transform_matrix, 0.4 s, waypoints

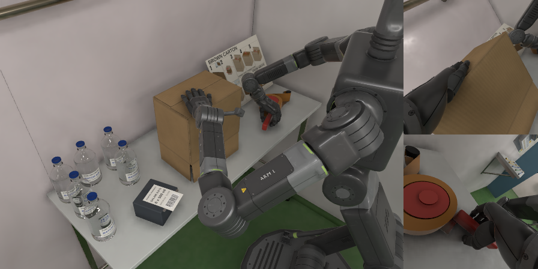R 315 -378 775, 1 0 -100, -99 -15 -1, 35, tips 15 20 125, 21 80 125, 4 61 125, -12 59 122, -28 65 110. L 473 5 1004, 28 -34 -90, -56 70 -44, 28, tips 52 -105 75, 27 -144 97, 4 -153 102, -18 -145 97, -40 -123 85. Base. Camera 47 846 1705, 35 -69 -64, -90 -44 -2
right matrix: 0.149 -0.989 0.008 0.315 -0.989 -0.149 -0.005 -0.378 0.006 -0.007 -1.000 0.775; gripper: 0.035; thumb: 0.015 0.020 0.125; index: 0.021 0.080 0.125; middle: 0.004 0.061 0.125; ring: -0.012 0.059 0.122; little: -0.028 0.065 0.110
left matrix: -0.776 -0.563 0.284 0.473 -0.631 0.697 -0.341 0.005 -0.006 -0.444 -0.896 1.004; gripper: 0.028; thumb: 0.052 -0.105 0.075; index: 0.027 -0.144 0.097; middle: 0.004 -0.153 0.102; ring: -0.018 -0.145 0.097; little: -0.040 -0.123 0.085
base: 0.000 0.000 0.000

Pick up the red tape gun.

right matrix: 0.149 -0.989 0.000 0.313 -0.989 -0.149 0.000 -0.378 0.000 0.000 -1.000 0.769; gripper: 0.014; thumb: 0.015 0.029 0.125; index: 0.021 0.079 0.126; middle: 0.004 0.053 0.125; ring: -0.012 0.051 0.122; little: -0.028 0.055 0.110
left matrix: -0.770 -0.587 0.247 0.473 -0.637 0.712 -0.294 0.008 -0.004 -0.384 -0.923 0.990; gripper: 0.013; thumb: 0.052 -0.104 0.075; index: 0.029 -0.139 0.102; middle: 0.001 -0.146 0.110; ring: -0.018 -0.142 0.100; little: -0.040 -0.122 0.086
base: -0.001 0.000 0.000
